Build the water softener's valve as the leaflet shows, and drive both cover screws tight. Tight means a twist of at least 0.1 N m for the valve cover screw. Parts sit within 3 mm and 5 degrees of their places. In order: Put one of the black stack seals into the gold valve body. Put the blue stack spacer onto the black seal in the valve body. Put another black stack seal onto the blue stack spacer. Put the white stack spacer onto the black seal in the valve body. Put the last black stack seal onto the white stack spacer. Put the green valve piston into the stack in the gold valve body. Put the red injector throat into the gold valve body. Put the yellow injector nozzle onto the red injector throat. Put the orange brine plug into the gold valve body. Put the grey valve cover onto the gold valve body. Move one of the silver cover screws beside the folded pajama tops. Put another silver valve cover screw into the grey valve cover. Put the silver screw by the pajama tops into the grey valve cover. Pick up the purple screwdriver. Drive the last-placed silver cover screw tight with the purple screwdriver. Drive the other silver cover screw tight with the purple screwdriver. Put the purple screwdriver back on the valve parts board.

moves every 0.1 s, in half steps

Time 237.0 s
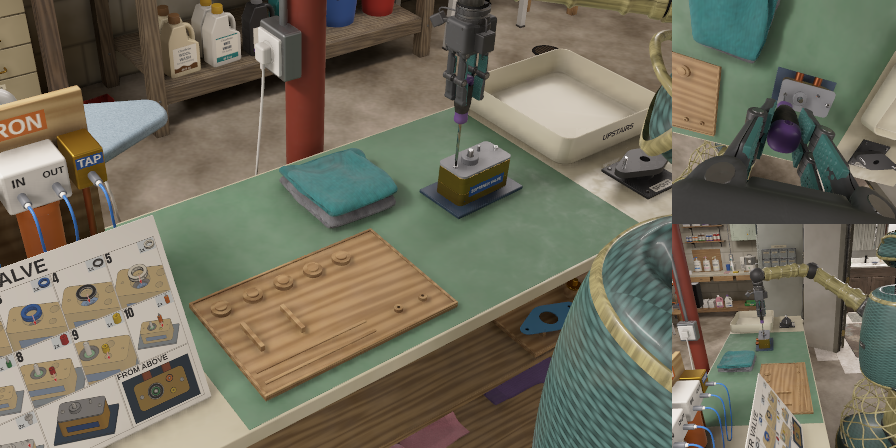C537 R561694618501600497586501550031e677646593

R502518502498610500500
R502518500498608500500
R502518500500606500500
R502518500498606500500e507490493
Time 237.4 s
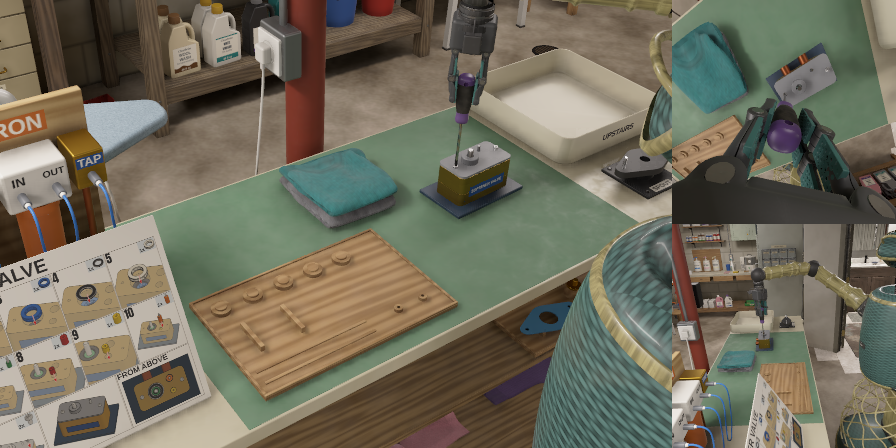C537 R562694618498600497597502474031e679642591

R500518500498606500500e505490494
R500518498498604498500e503486492
R500518496500604498500e503482490
R500518496500604500500
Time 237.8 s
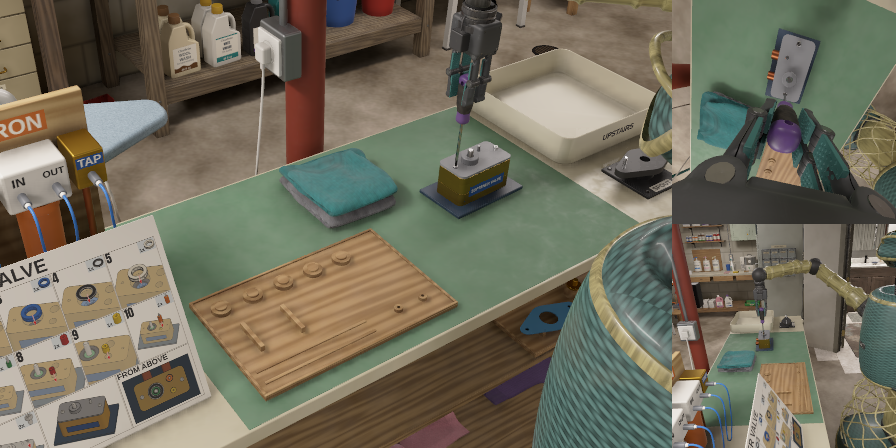C537 R562694618496600500551502414031e680638589

R500518498498586500500
R498518500496546500500
R498518500
hold
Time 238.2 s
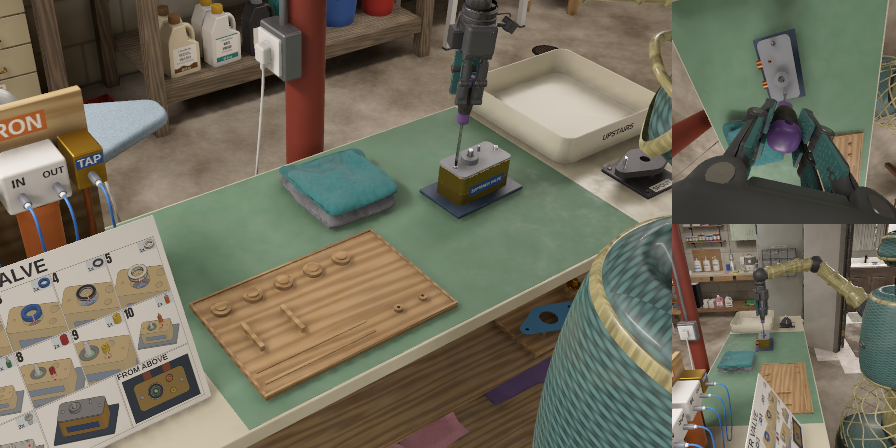C537 R562694618496600501514502401031e680635587

R500518500498500500500
hold
hold
R500508500498496500500
R500500500498486500500
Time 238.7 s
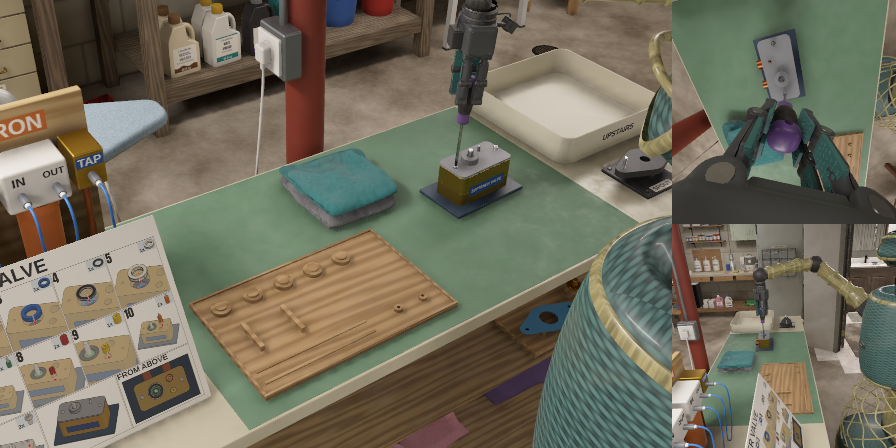C537 R562694618496600501515502401031e680635587

R500498502498450500500
R498498502498414498500
R498496502498398498500e494526516
R498496502500396500500
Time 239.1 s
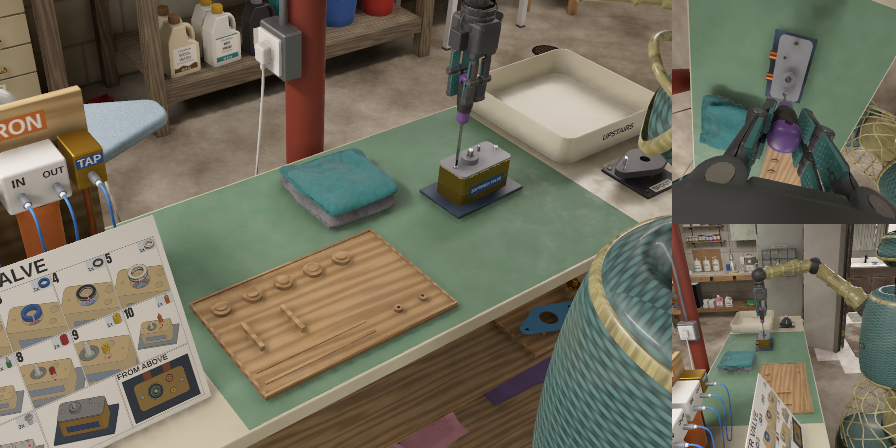C537 R562693618497600498563500423031e680638589

R498498502500394500500
R496498500500396500500
R496496498498396500500e491520511
R496496500498396500500
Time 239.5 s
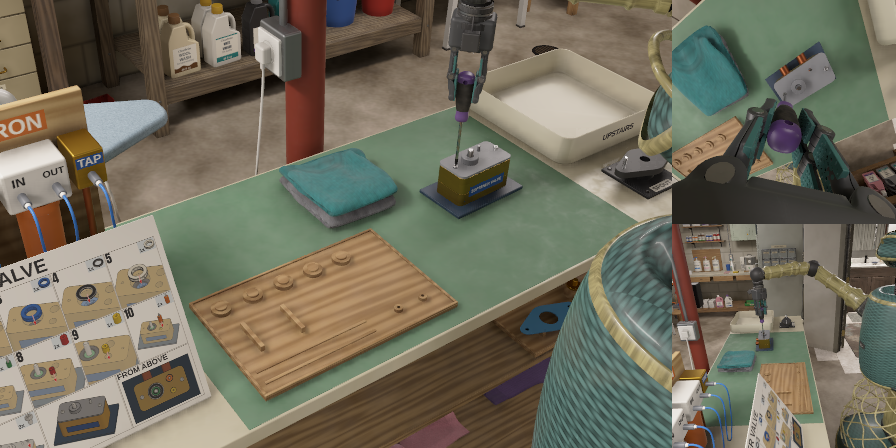C537 R561693619499600496599501489031e678642591

R498498500500394500500
R496498500500394500500
R496496498500396500500e491520511
R498496498500396500500
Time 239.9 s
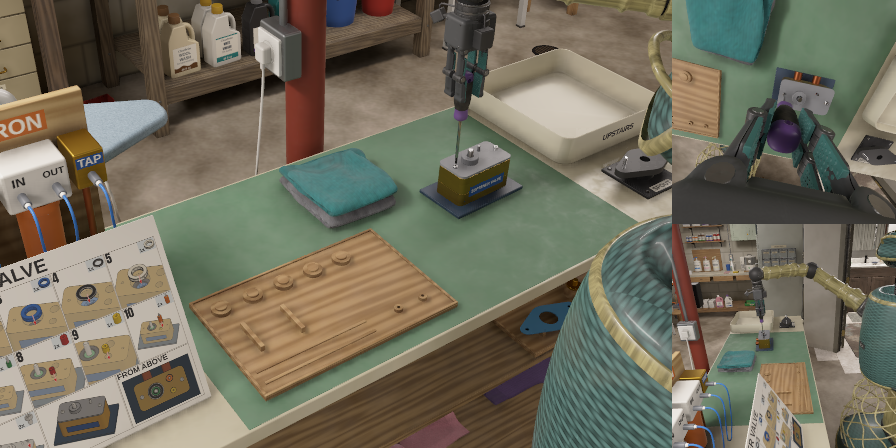C537 R561692619501600496584501555031e676646593

R500498498500394500500
R498498498498394500500
R496496496498394500500
R498496498500394500500e497518508
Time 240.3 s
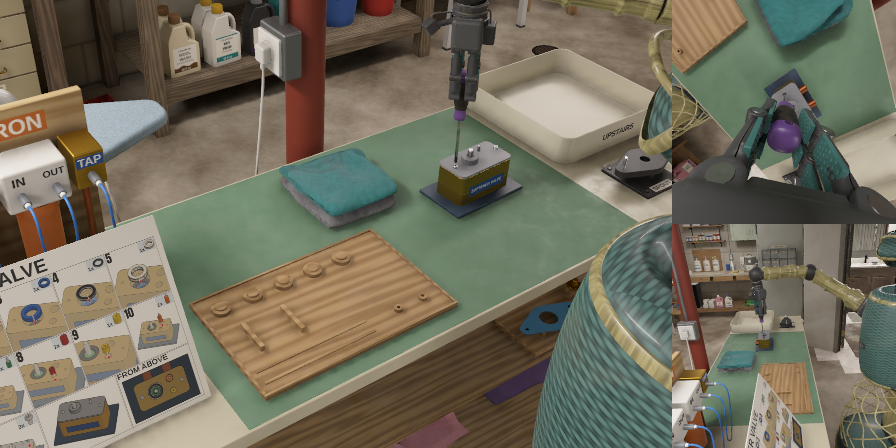C537 R561692619503600498521501598031e675648594

R500496498500396500500
R500498498500396500500
R500498498500396500500
R502498496500394498500
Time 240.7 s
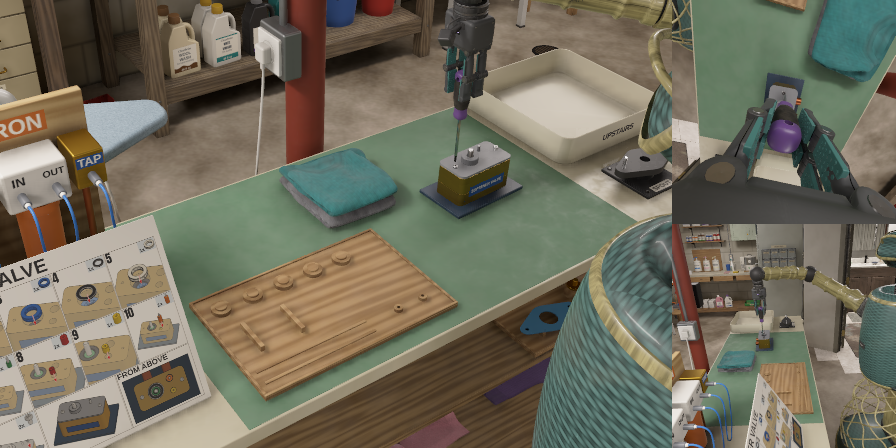C537 R561691618503600502439501579031e676652596

R502496498500394498500e506520505
R500498498500394500500
R500500498498394500500
R502498498498398500500
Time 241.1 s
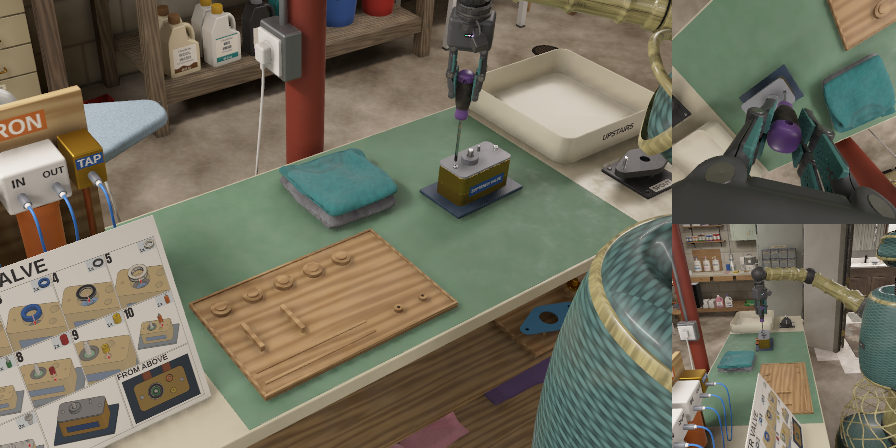C537 R561691618501600503401501512031e677655596

R502496498500430500500
R500498500500470500500
hold
hold
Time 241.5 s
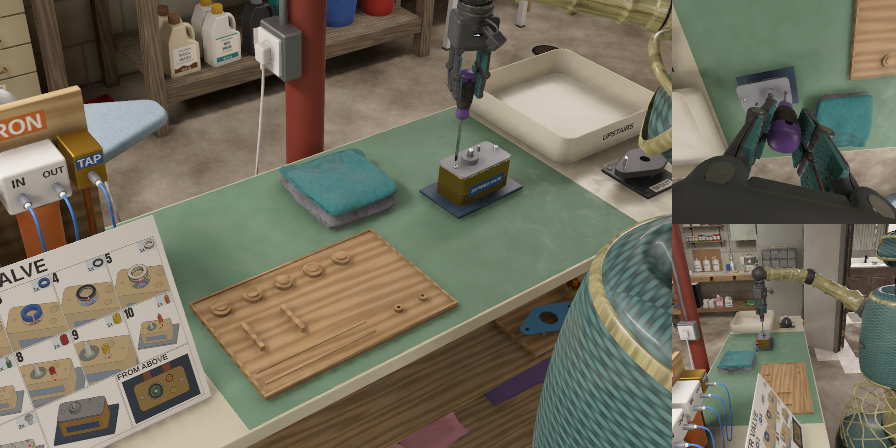C537 R561691618500600503402500481031e678656596

hold
R500504496
R498510496
R498514498
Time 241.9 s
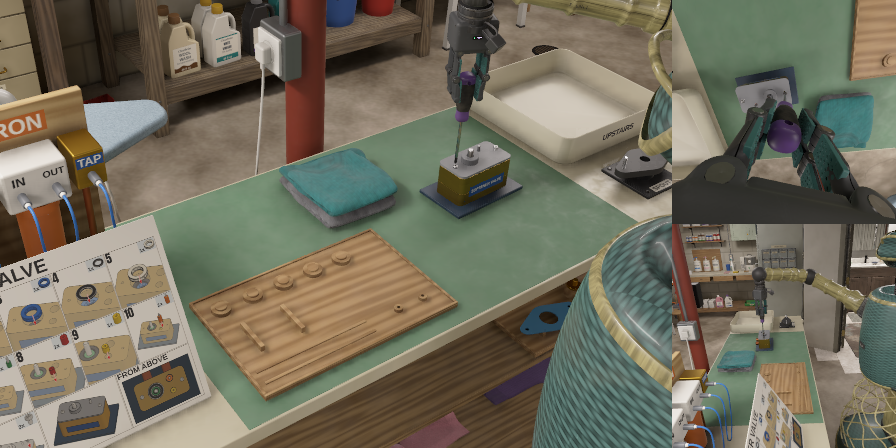C537 R561693618500600503402500481031e678657596

R500512498
R500510498
R500510498502502500500
R498512500502514500500
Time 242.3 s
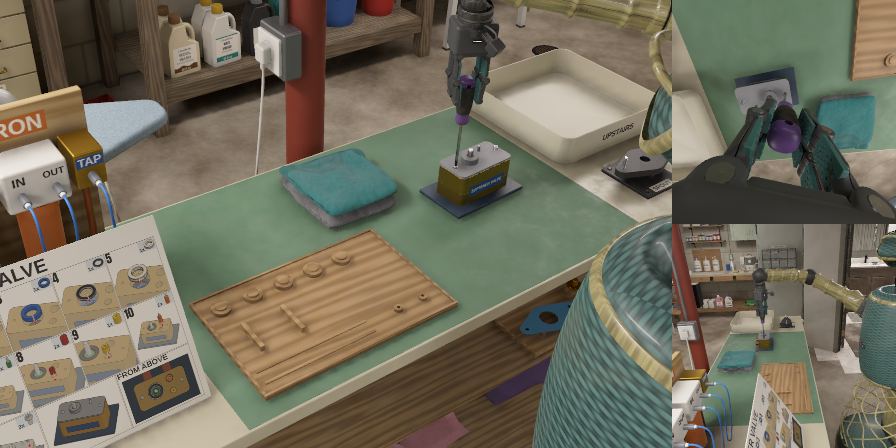C537 R561694617500600504402501483031e678657597

R498516502500530500500e500508502
R498516502500560500500e498504502
R498518502500588500500e498498500
R498518500500602500500e498492498
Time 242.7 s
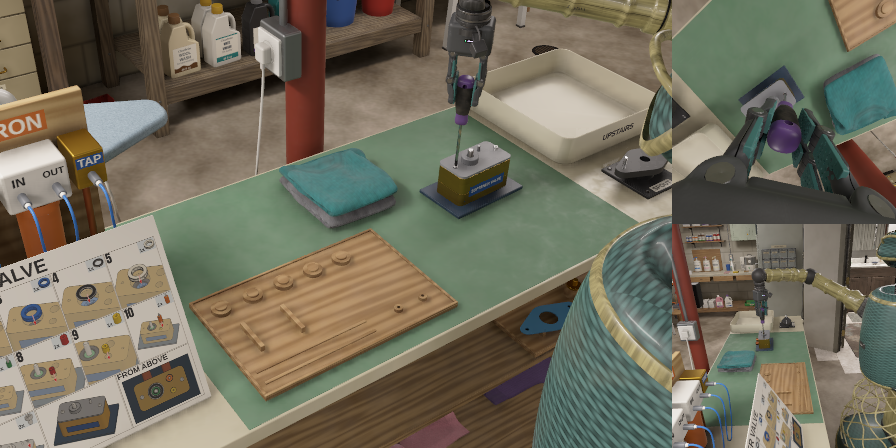C537 R561694617502600503405501531031e677656597

R498518500500604500500e498492498
R500518502500604500500e498492498
R500518502500604500500e498492498
R498518502500606500500e498492498
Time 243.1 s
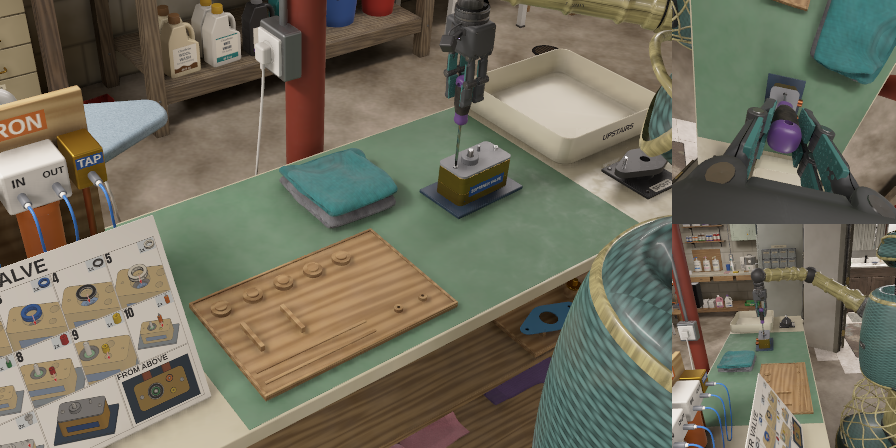C537 R561694618503600501454500589031e677653596

R498518502500608500500e496490498
R498518502500608498500e498490498
R500518502500610500500e500494498
R500518502500610500500
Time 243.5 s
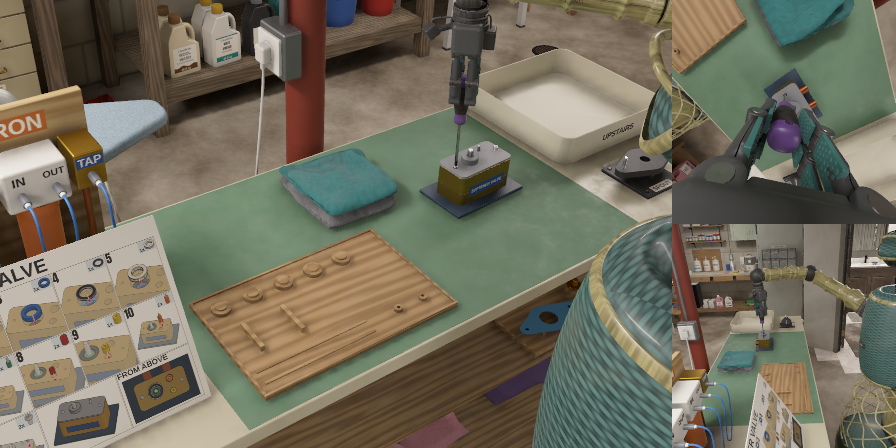C537 R561694618503600499531500595031e676650595

R502518502500610500500
R500518502498610500500
R500518502498610500500
R500518500498610500500
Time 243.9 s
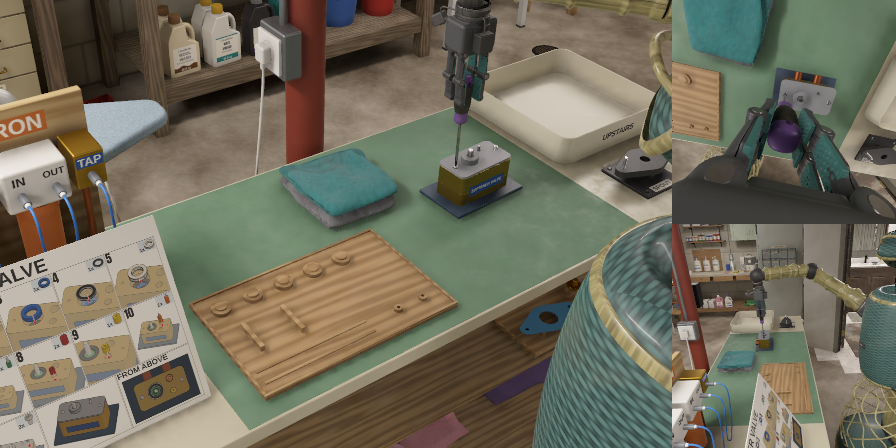C537 R561694618500600497590501543031e677646593

R502518500498608500500e509494495
R502518500498606500500e508498497
R500518500498606500500
R500518500498604500500
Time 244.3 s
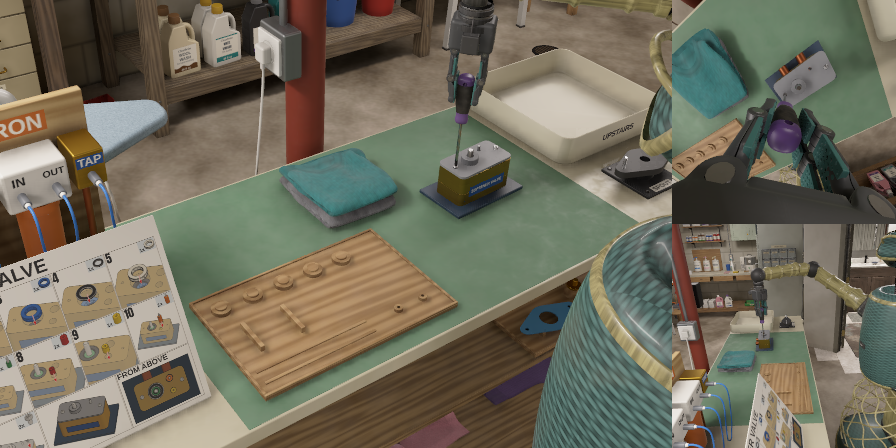C537 R561694618498600498595501468031e679644592

R500518498498604500500
R500518498498606500500
R500518498498604500500e505488492
R500518498498604500500e501488494
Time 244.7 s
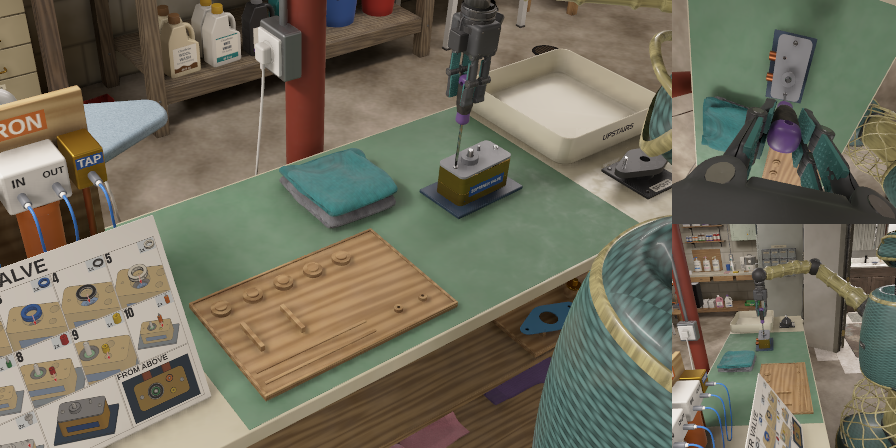C537 R562694618496600500546502411031e680639589

R500518498498592500500
R498518498498554500500
hold
hold
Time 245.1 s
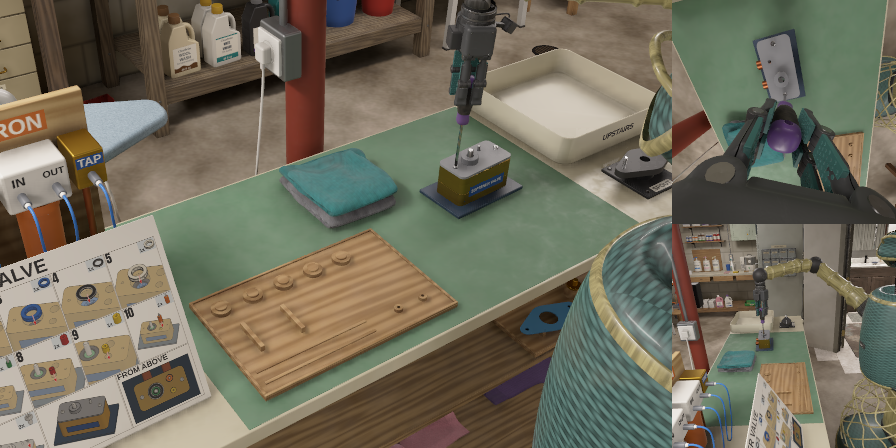C537 R562694618497600501514502401031e680636588

hold
R500508500498496502500
R500500500498486500500
R500498502498450500500
